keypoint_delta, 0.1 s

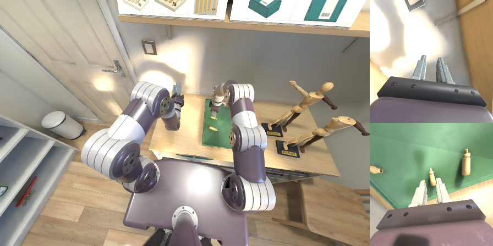R 218 743 529, 7 100 -3, -39 0 -92, 26. L -44 478 529, 7 -21 98, 52 -82 -22, 27. Base. Camera 802, 0 86 52, 100 0 0

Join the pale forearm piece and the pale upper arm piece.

R503521496501500500500500500 L500500500 B500500500
